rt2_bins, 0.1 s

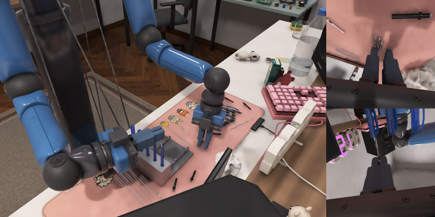R 521 -101 955, 34 94 0, -94 34 0, 2. L 544 99 769, 8 -24 -97, 96 29 1, 13. Base. Camera 792 -404 1375, -50 58 -64, 76 65 1

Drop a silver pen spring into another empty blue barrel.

0 128 128 119 128 128 128 254 128 128 128 128 128 128 221 128 128 128
